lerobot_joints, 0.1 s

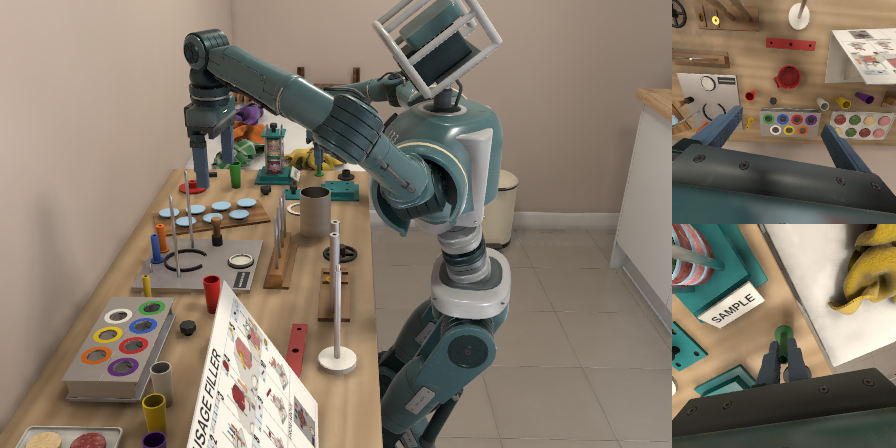R joints 93 69 -113 52 -76 75 -13, 447 -626 50, 0 0 -100, -10 -100 0, 11. L joints -21 129 44 92 -52 103 -152, 400 338 389, 0 0 -100, 0 100 0, 110. Torso joints 406. Base. Camera -48 1399 826, 19 -88 -43, -98 -21 1
{"right_j1.pos": 93.4, "right_j2.pos": 68.8, "right_j3.pos": -113.4, "right_j4.pos": 51.8, "right_j5.pos": -76.4, "right_j6.pos": 75.1, "right_j7.pos": -13.5, "right_grip.pos": 10, "left_j1.pos": -21.0, "left_j2.pos": 129.1, "left_j3.pos": 43.7, "left_j4.pos": 91.9, "left_j5.pos": -52.3, "left_j6.pos": 102.8, "left_j7.pos": -151.8, "left_grip.pos": 100, "t1.pos": 406.2, "forward.pos": 0.0, "left.pos": 0.0, "turn_left.pos": 0.0}

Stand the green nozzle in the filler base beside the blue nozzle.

{"right_j1.pos": 94.8, "right_j2.pos": 69.3, "right_j3.pos": -113.2, "right_j4.pos": 52.5, "right_j5.pos": -77.2, "right_j6.pos": 76.4, "right_j7.pos": -13.1, "right_grip.pos": 0, "left_j1.pos": -21.0, "left_j2.pos": 129.0, "left_j3.pos": 43.7, "left_j4.pos": 91.9, "left_j5.pos": -52.3, "left_j6.pos": 102.8, "left_j7.pos": -151.8, "left_grip.pos": 100, "t1.pos": 406.3, "forward.pos": -0.2, "left.pos": -0.1, "turn_left.pos": 0.0}
